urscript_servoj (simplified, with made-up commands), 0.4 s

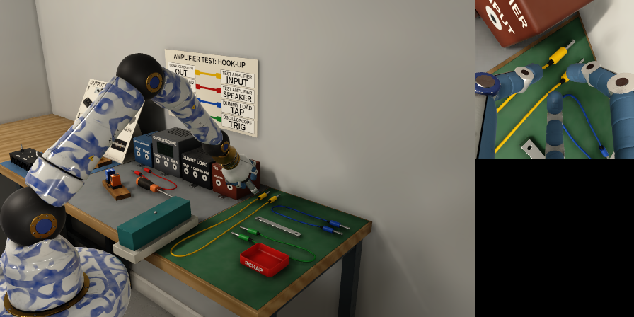R joints -9 42 11 96 -1 0 54, 693 212 73, 63 28 -73, 67 -68 31, 29, tips 0 -22 147, 19 11 146, -19 11 146. Torso joints 532. Base. Camera -19 -836 631, 50 79 -35, 84 -54 -1
servoj([-0.1541, 0.7300, 0.1855, 1.6752, -0.0092, -0.0037, 0.9343])
rq_move(204)
set_thumb([0.000, -0.022, 0.147])
set_index([0.019, 0.011, 0.146])
set_middle([-0.019, 0.011, 0.146])
set_torso([0.532])
set_base([0.000, 0.000, 0.0000])

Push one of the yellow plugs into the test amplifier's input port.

servoj([-0.1204, 0.8313, 0.2204, 1.6082, -0.0632, -0.0961, 0.8818])
rq_move(202)
set_thumb([0.000, -0.023, 0.147])
set_index([0.020, 0.011, 0.146])
set_middle([-0.020, 0.011, 0.147])
set_base([0.000, 0.000, -0.0001])
